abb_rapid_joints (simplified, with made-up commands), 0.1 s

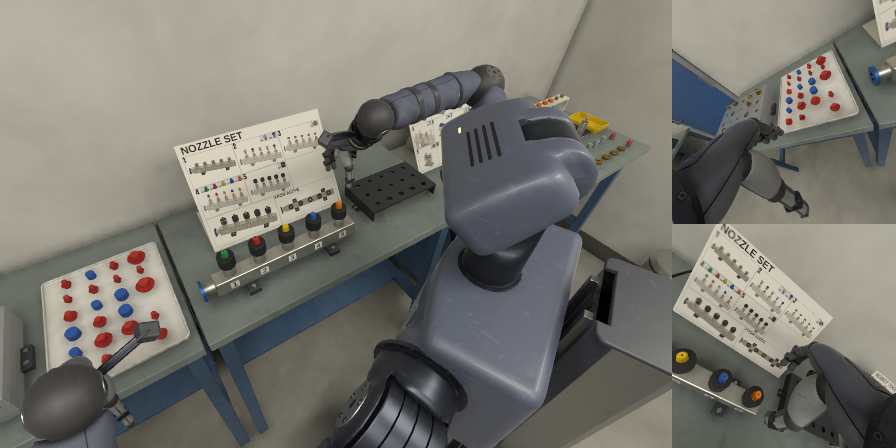R joints 128 58 -106 131 79 -94 95, 445 -240 234, 0 0 -100, 90 -43 0, 70, tips 15 4 124, 24 89 125, 6 89 125, -10 40 66, -21 39 59. L joints 23 65 4 121 63 -93 26, 471 389 168, 0 0 -100, -100 0 0, 96, tips 15 12 123, 21 -106 124, 4 -106 125, -13 -107 122, -28 -104 102. Torso joints 646. Base. Camera 56 360 761, 39 -60 -70, -83 -56 1
T_ROB_R: MoveAbsJ [128.4,57.9,-106.3,131.3,78.9,-93.6,95.1], v10, fine, tool0;
T_ROB_R: g_MoveTo 70.4;
T_ROB_R: Set_thumb [14.8,3.9,124.0];
T_ROB_R: Set_index [23.6,89.3,125.3];
T_ROB_R: Set_middle [6.3,89.4,124.8];
T_ROB_R: Set_ring [-9.7,40.2,65.8];
T_ROB_R: Set_little [-21.4,38.9,59.4];
T_ROB_L: MoveAbsJ [22.5,64.7,4.2,120.9,63.2,-93.1,26.0], v10, fine, tool0;
T_ROB_L: g_MoveTo 96.0;
T_ROB_L: Set_thumb [15.0,12.0,123.1];
T_ROB_L: Set_index [21.1,-105.7,124.2];
T_ROB_L: Set_middle [4.0,-106.2,125.3];
T_ROB_L: Set_ring [-12.6,-106.9,121.5];
T_ROB_L: Set_little [-28.2,-104.4,102.2];
Set_torso [645.6];
Set_base [0.0,0.0,0.0];

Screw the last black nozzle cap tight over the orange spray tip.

Stop;
